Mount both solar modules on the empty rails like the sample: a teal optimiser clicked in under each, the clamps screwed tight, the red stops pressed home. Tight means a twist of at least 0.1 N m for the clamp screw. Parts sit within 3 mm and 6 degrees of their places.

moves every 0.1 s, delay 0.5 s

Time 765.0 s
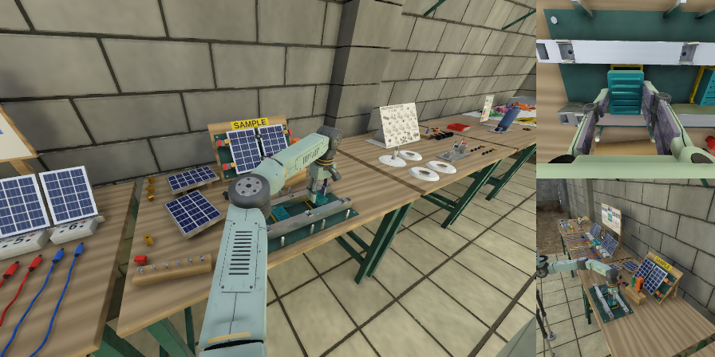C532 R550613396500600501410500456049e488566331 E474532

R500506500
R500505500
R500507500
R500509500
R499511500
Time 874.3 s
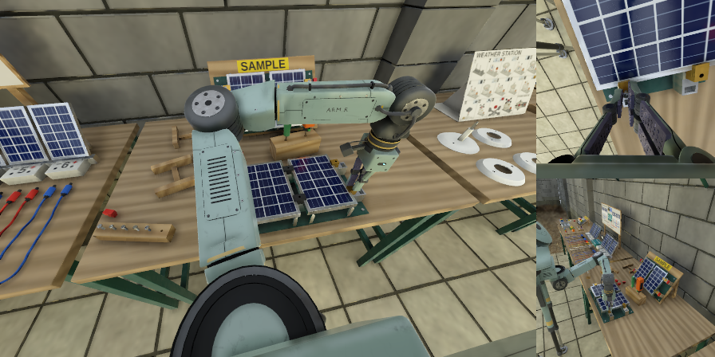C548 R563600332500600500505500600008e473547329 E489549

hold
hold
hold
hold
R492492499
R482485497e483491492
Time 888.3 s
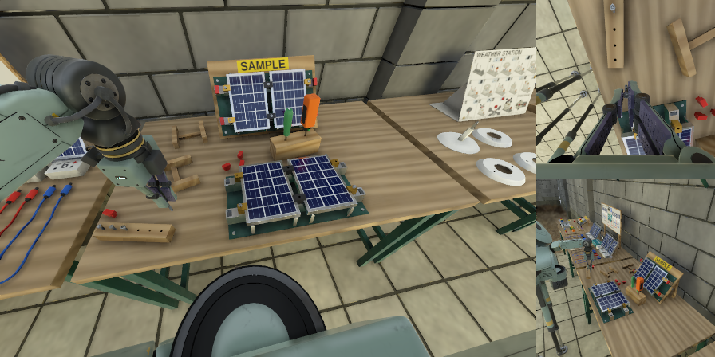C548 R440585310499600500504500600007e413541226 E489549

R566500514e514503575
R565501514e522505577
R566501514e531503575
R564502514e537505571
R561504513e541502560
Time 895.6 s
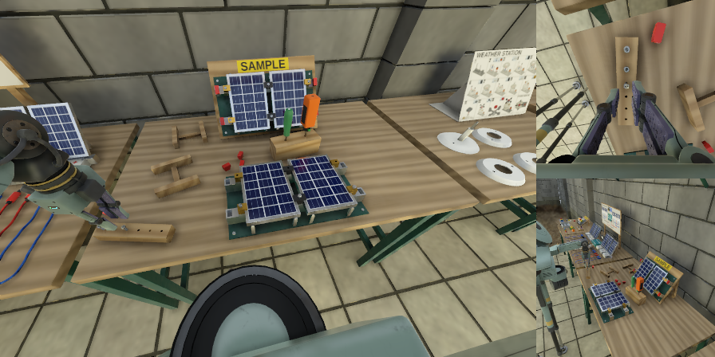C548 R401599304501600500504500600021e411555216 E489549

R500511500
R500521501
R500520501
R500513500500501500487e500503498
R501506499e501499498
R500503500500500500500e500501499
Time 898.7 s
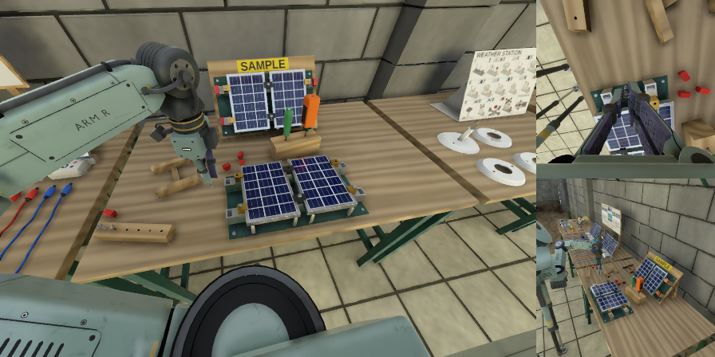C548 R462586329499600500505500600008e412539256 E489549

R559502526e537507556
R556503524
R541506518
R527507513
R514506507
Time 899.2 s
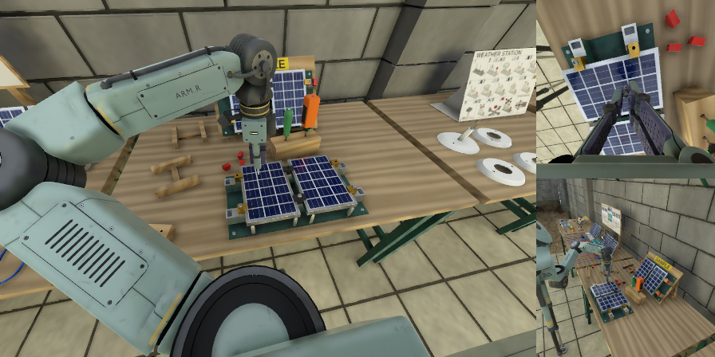C548 R494586343500600499505501600008e423539289 E489549

R505504504
R501501502
hold
hold
R499500500
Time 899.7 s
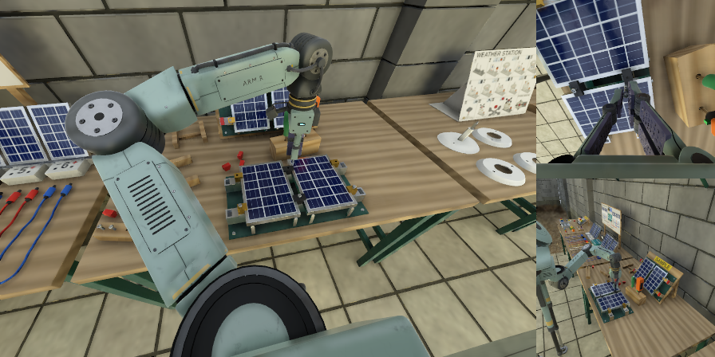C548 R519588353499600499505501600008e441541311 E489549

hold
hold
hold
R493501499
R487502499
R486502499e490500491
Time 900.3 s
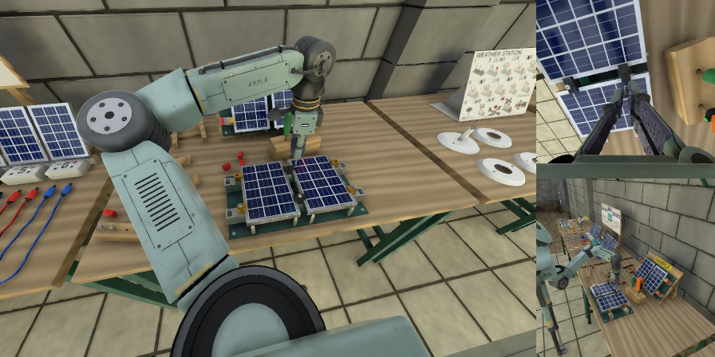C548 R520589354500600500505500600008e442542312 E489549

R490502499
R494502499
R498503500
R499504500
R500504500
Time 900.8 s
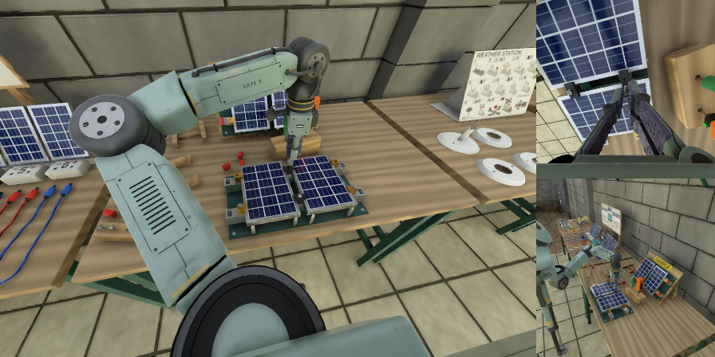C548 R517589354500600500505500600008e440542311 E489549

R500506500
R500507500
R500505500
hold
hold
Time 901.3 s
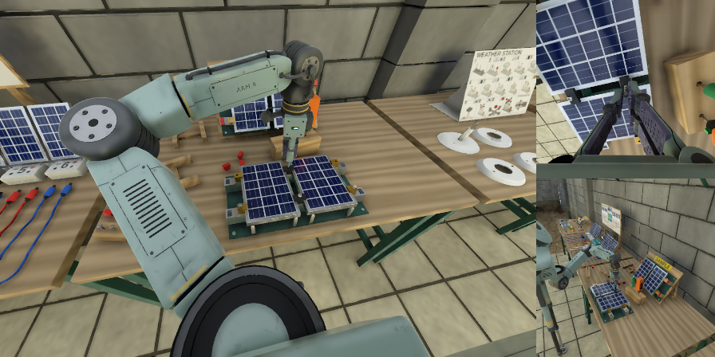C548 R515591353500600500505500600008e437543309 E489549

R500507500
R500513500
R500515500
R500513500
R500510500e499502500
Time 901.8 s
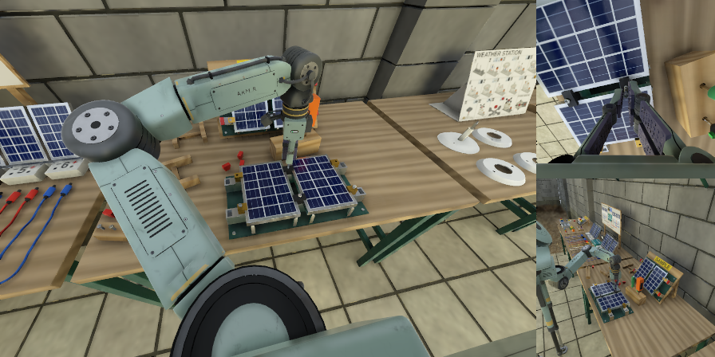C548 R515593353500600500505500600008e437544309 E489549

R500507500e499501500
R500504500e499501500
Re500500500
hold
hold
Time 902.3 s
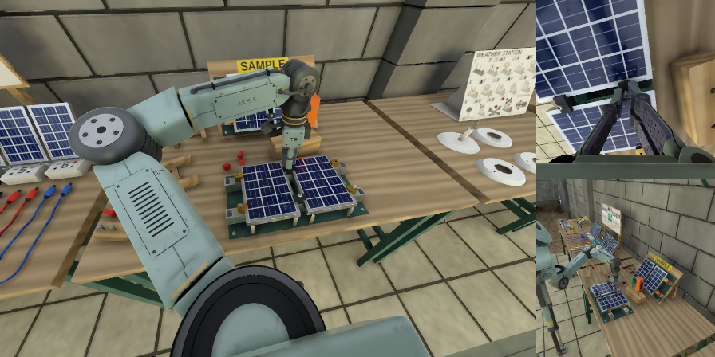C548 R515599353500600500505500600008e436547310 E489549

R500501501500500500512
R500500501
hold
hold
hold
hold
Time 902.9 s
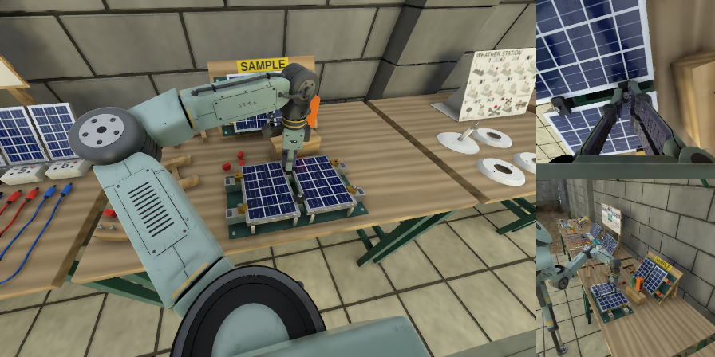C548 R515600353500600500505500600008e436547310 E489549

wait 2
R494491497
R484483494
R466484487e476496473
R449491480e465502460
R440497477e460508451
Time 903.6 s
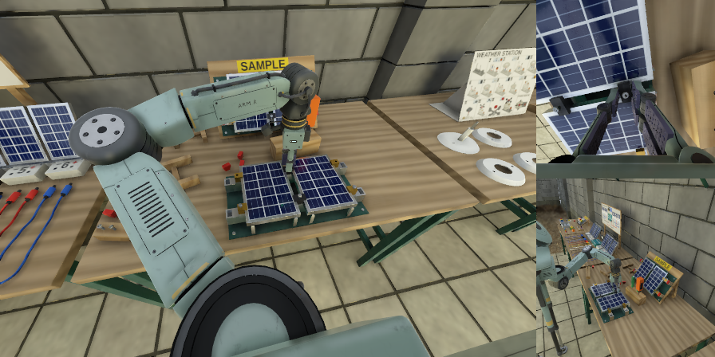C548 R515600354500600500505500600020e436547310 E489549

R436499476e462512447
R436500476e466514445
R436500475e471515443
R438500476e480503440
R437501476e486499439
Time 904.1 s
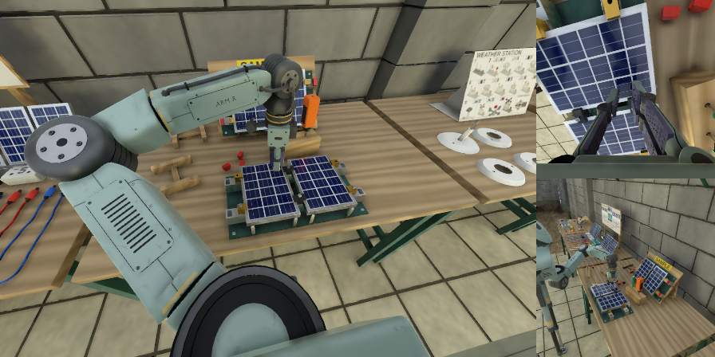C548 R502595348500600500505500600020e427546299 E489549

R436500475e491498439
R437500476e496497442
R437500476e499501448
R436500476e501504453
R437501476e506496456
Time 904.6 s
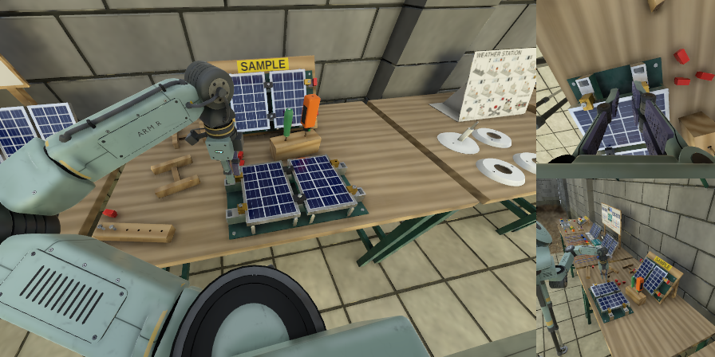C548 R468594336501600501505499600020e409552269 E489549

R436500476e507496461
R436500475500499501500e505504469
R437501476e504506475
R438503476e507496479
R442504478e506494486
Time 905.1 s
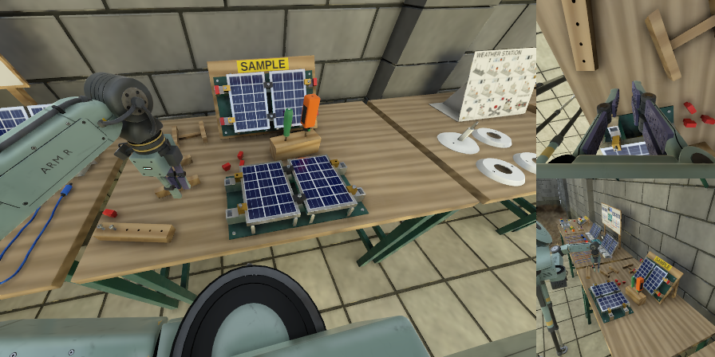C548 R434594323501600500505500600020e407553239 E489549

R455508483e503501491
R471512490
R485510495
R494504499
hold
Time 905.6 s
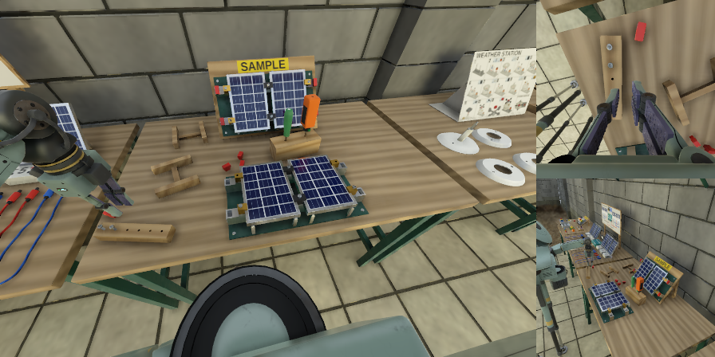C548 R400595310501600500504500600020e410553222 E489549

hold
hold
hold
hold
R501511501
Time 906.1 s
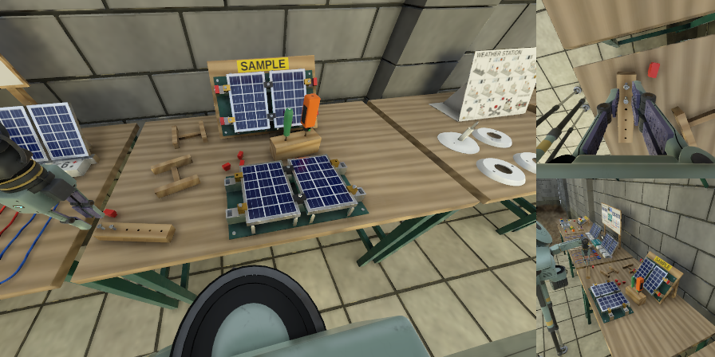C548 R385599305501600500504500600020e410554219 E489549

R501521501500501501500
R500521500
R500513500500500500487e500502498
R500506500e500499500
R500503500
hold
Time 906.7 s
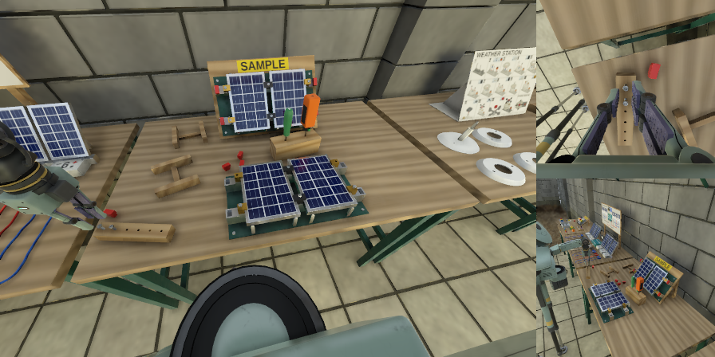C548 R385602305500600500504500600020e410555219 E489549

hold
hold
hold
hold
R500486500
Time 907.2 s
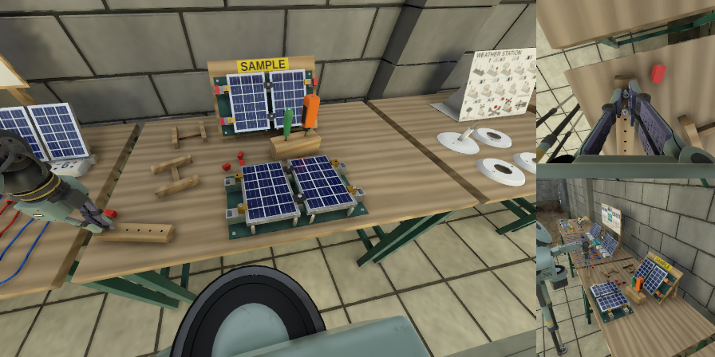C548 R385607305500600500504500600009e409558219 E489549

R500471500
R502465501e503482505
R507466503e504480505
R522469511e503481509
R538472518e502482513
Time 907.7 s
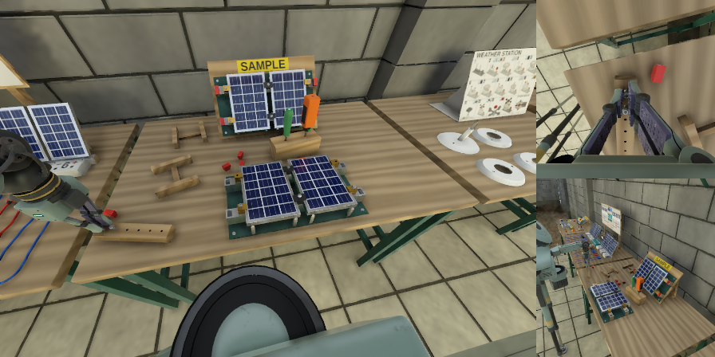C548 R385607305500600500504500600008e409558219 E489549

R550482524e501484516
R555492527e500486520
R557498528e499488523
R558500528e499488527
R558500527e499489530
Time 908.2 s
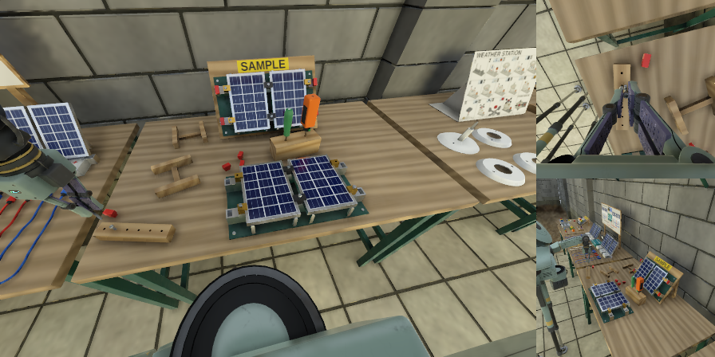C548 R392589308500600500504500600008e411550221 E489549

R558500528e495501538
R558500528e495504543
R557501528e501496544
R558500528e507488545
R558501528e506500552
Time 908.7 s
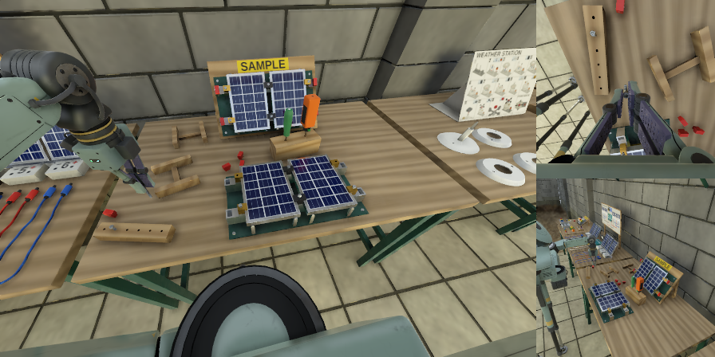C548 R422586322499600500504500600008e411542232 E489549

R556502527e508504554
R553504526
R541505520e510503540
R527507512e505512530
R514506506e501512517
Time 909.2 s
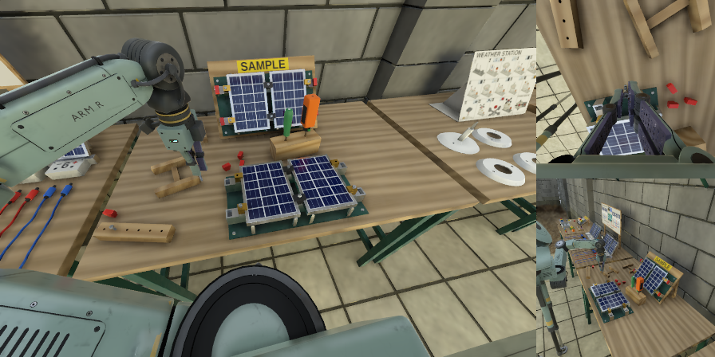C548 R452586336499600500504500600008e412539255 E489549

R505503503
hold
hold
hold
R500500500
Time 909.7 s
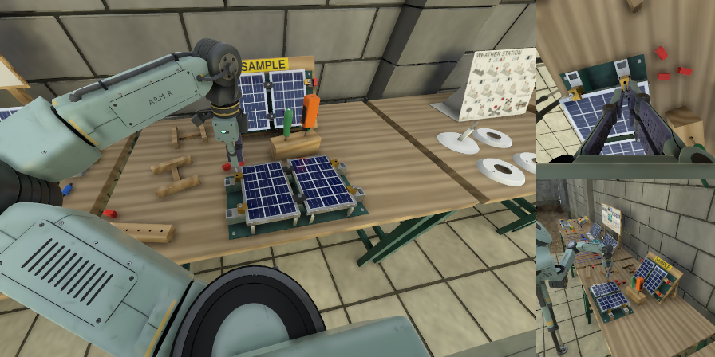C548 R474588346499600500504500600008e416541278 E489549

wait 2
R497502498
R494504496
R495504497
R498504499
R499504500499500500500
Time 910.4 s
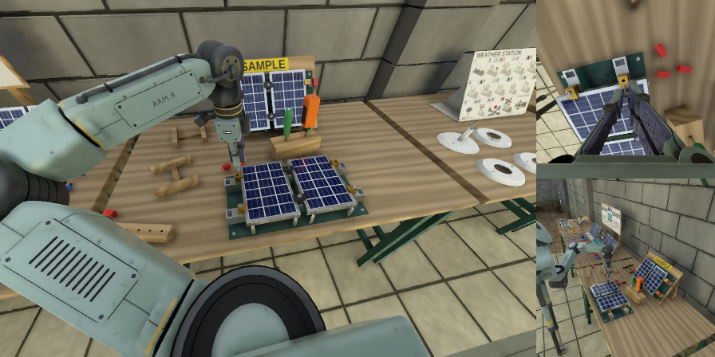C548 R475589347500600500504500600008e416543280 E489549

R500504500
R500506500
R500507500
R500505500
hold
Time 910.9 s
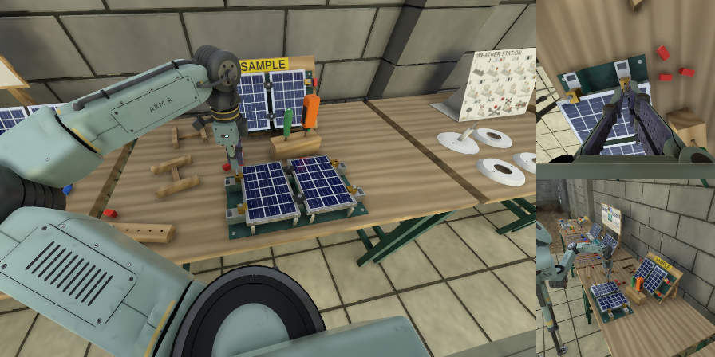C548 R473591346500600500504500600008e415544278 E489549

R500500500
hold
R500501500
R500507500
R500513500
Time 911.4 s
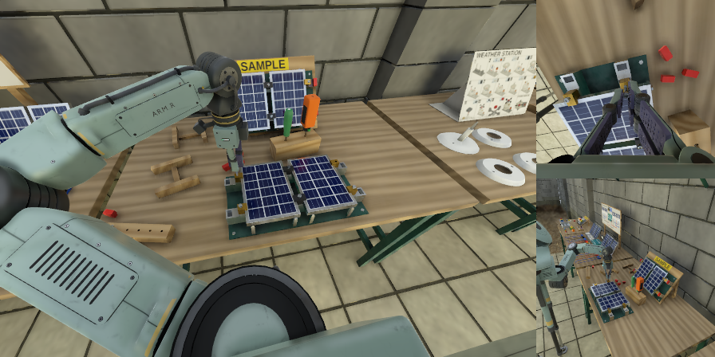C548 R473593346500600499504501600008e415546279 E489549

R500514500e498504499
R500512500e498503498
R500510500e499502499
R500508500e499503500
R500504500
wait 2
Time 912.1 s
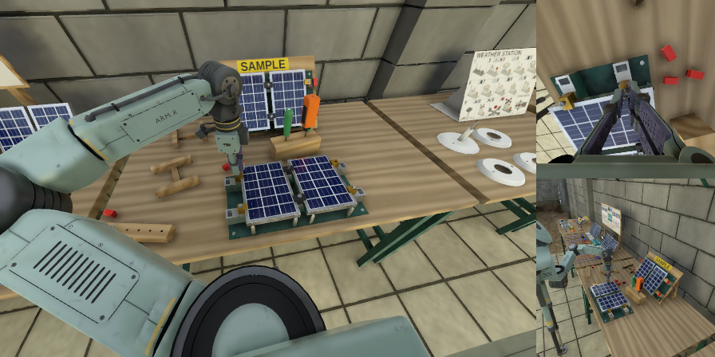C548 R473598346500600499505501600008e414548279 E489549

R501501501501500500512
R501500501
hold
hold
hold
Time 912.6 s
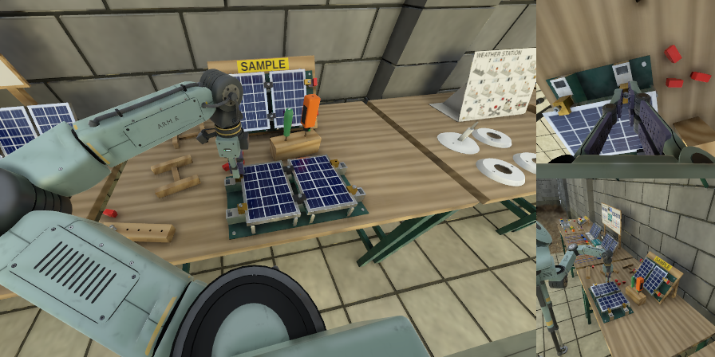C548 R473601346500600499504501600008e414548279 E489549

hold
hold
R495491498
R488483494
R472484485
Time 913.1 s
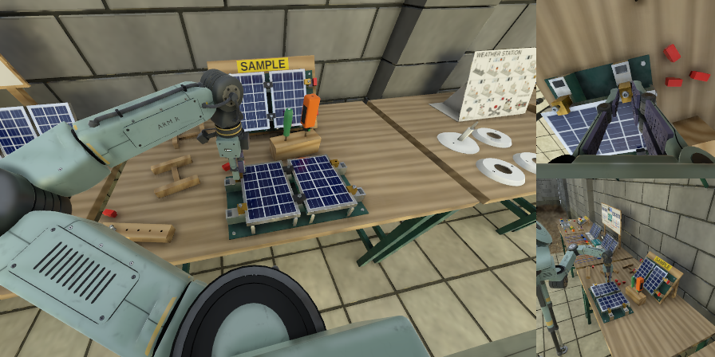C548 R473601346500600500504500600020e414548279 E489549

R455491476e486505457
R446497472e486508449
R444499470e488512447
R442500469499500500500e492512448
R443500470e499499448
R442500470e503496450
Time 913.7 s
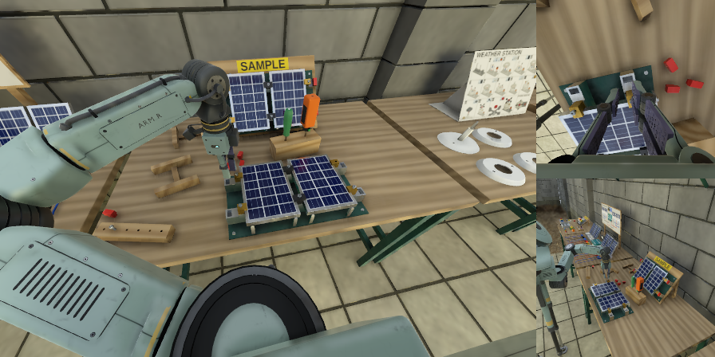C548 R465595341500600500504500600020e412548273 E489549

R443500469e504503456
R443501470e508496459
R444500471e510492463
R444501470e507501470
R447505472e504510476
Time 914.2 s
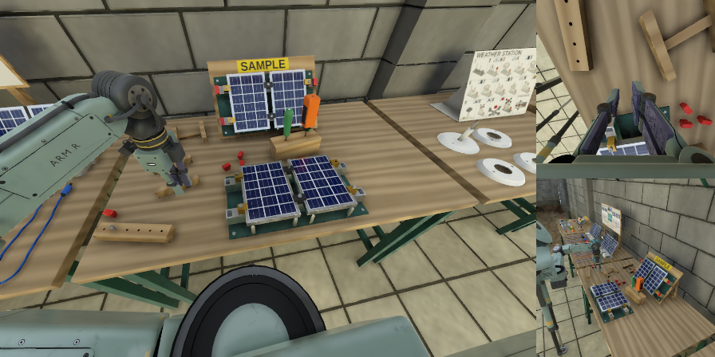C548 R434595326500600500504500600020e406552244 E489549

R460509479e502511484
R475511487e501508491
R487509494
R494505498
hold
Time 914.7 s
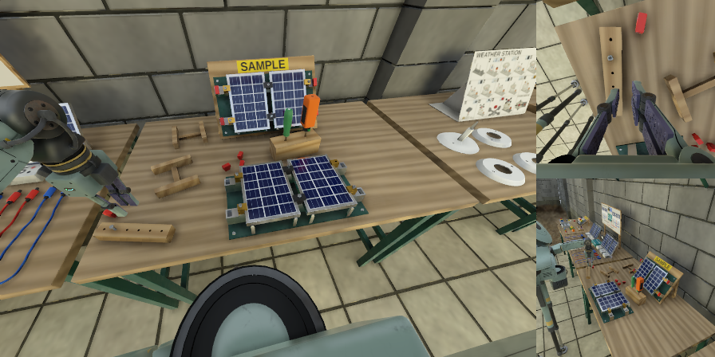C548 R403595310501600500504500600020e410552223 E489549

hold
hold
hold
hold
R500511499
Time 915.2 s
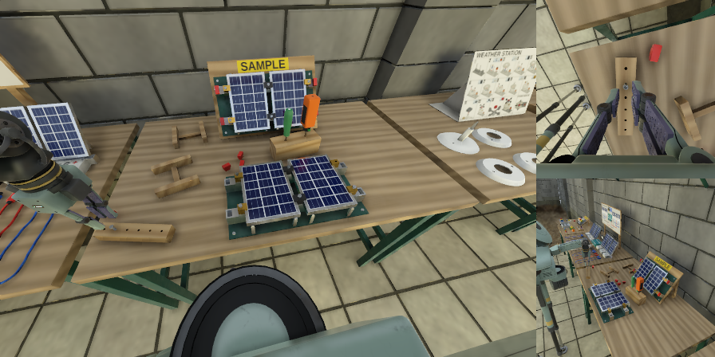C548 R393599305500600500504500600020e410556218 E489549

R500521499
R500520499
R500512500501500500488
R500506500
R500503500
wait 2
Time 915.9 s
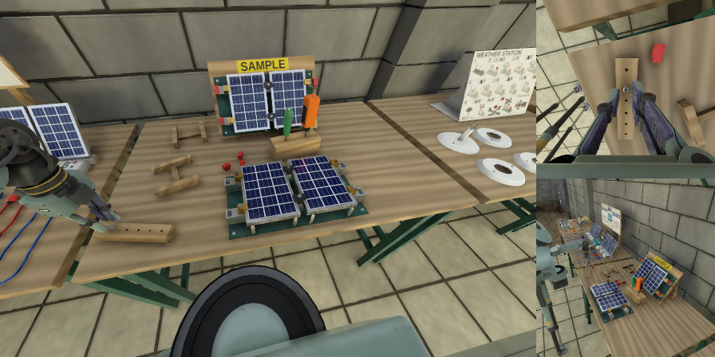C548 R393604304500600499505501600020e410559217 E489549

hold
R500501500500500500497
hold
hold
R500486500e502489501
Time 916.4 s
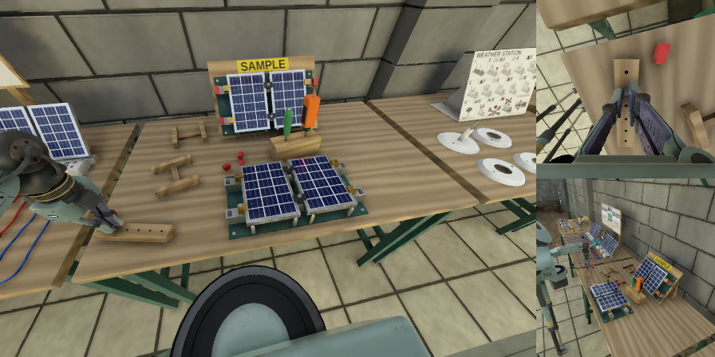C548 R393607304500600500505500600009e410561217 E489549

R501472500e503481503
R503464501
R507466503
R523469509e503480509
R540472515e503478512
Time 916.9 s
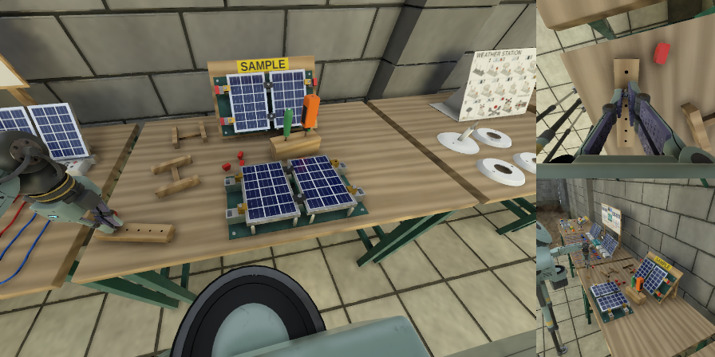C548 R393607304500600500505500600008e410561217 E489549

R553482519e501482516
R559492521e500485518
R560498522e499486523
R561500523e499486528
R562500523e499487532
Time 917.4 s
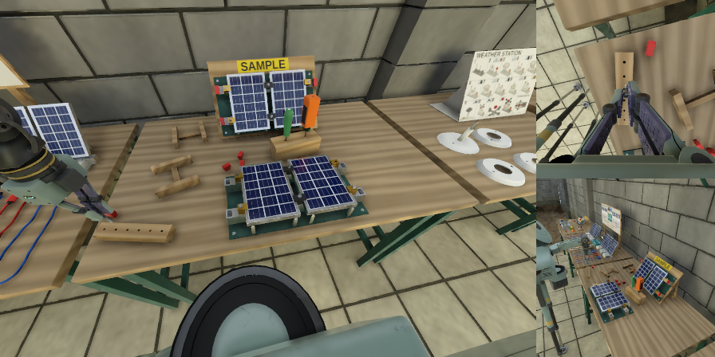C548 R398591306500600501504499600008e411551219 E489549

R561501522e495498540
R560500522e496499545
R560501522e501494547
R561500522e503498554
R561500522e506500558
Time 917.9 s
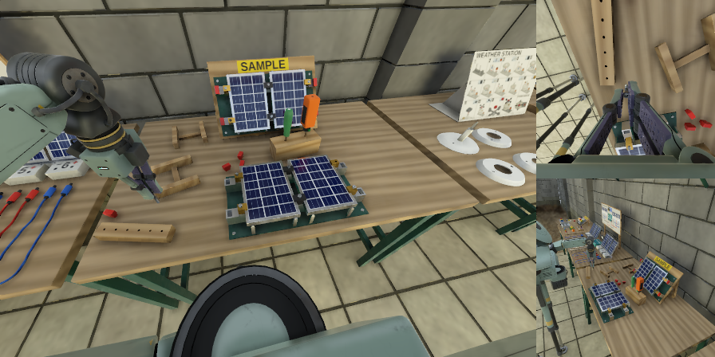C548 R429586317499600500505500600008e412542230 E489549

R560500522e510504562
R561500522
R560500522e523501562
R561500523e528501561
R561501523e533502559
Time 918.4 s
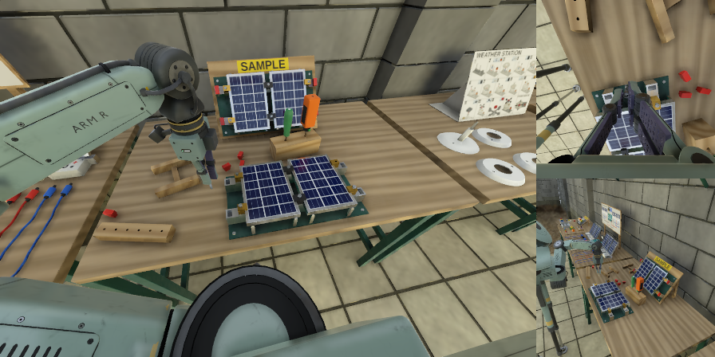C548 R461585328499600500505500600008e412539255 E489549

R561500523e538506558
R562500522e543502552
R561501522e548495544
R560500523e550499541
R560500523e551510541
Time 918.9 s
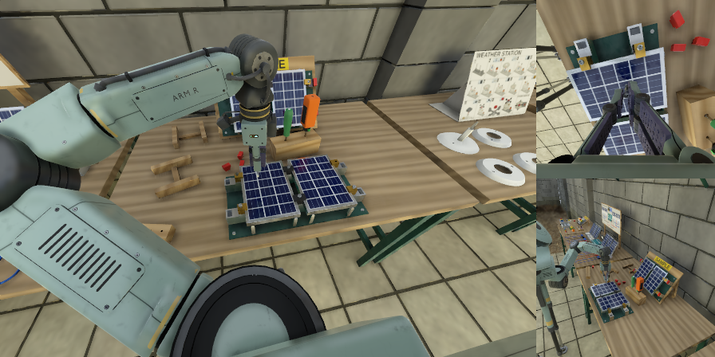C548 R494585340499600500505500600008e422539288 E489549

R560502523
R555504521
R544506516
R528508511e526502510
R513506507
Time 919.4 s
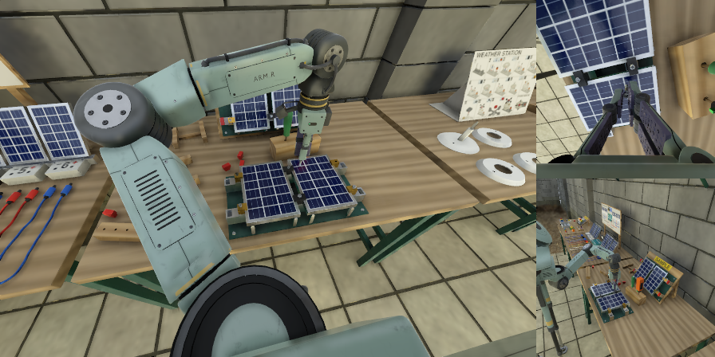C548 R527585351499600500504500600008e446539314 E489549

R505502504
hold
R500500501
hold
hold
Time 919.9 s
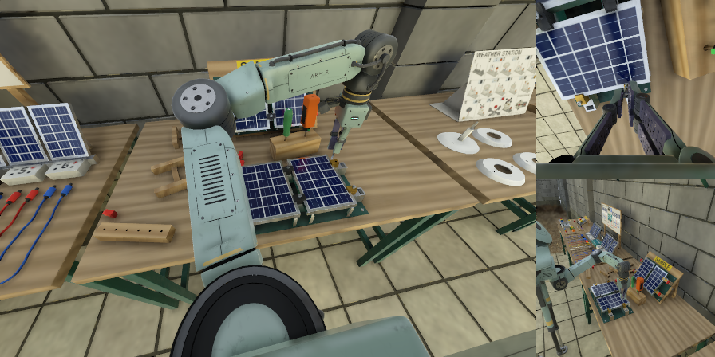C548 R552588360499600500505501600008e470543327 E489549

hold
R506502501
R511504501
R509504501
R503504500
R500504500
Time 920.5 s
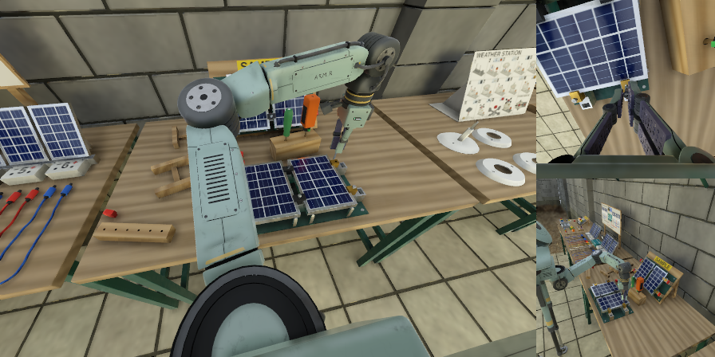C548 R554589361500600500505500600008e471543328 E489549

R500505500
R500506500
R500507500
hold
R500505501499500500500
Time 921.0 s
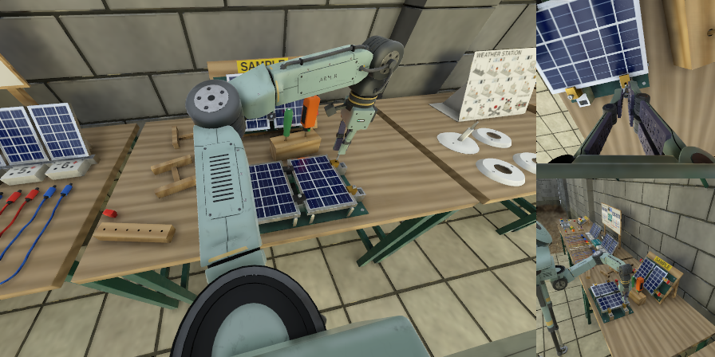C548 R557590361500600500505500600008e474544329 E489549

hold
hold
R499498500
R498492500e499493497
R494490499
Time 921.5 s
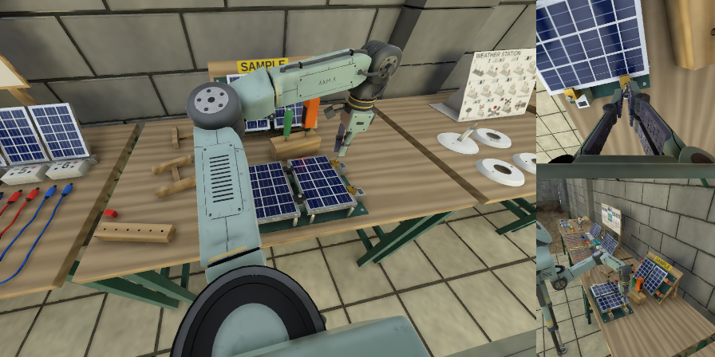C548 R557592361500600501505499600008e474545329 E489549

R491494498
R492498499
R496499500
hold
hold
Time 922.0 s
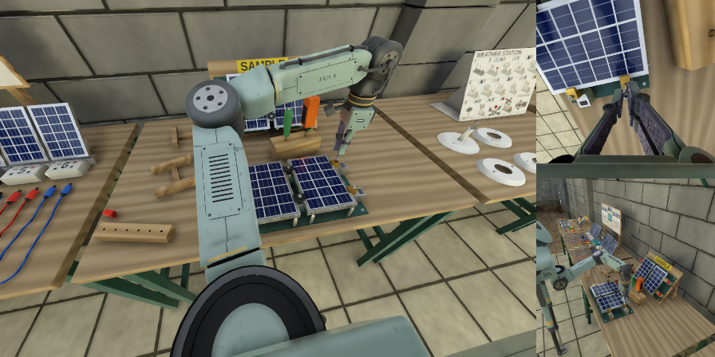C548 R556590361500600500505500600008e474544328 E489549

hold
hold
hold
R506502500
R511504500
R509504500
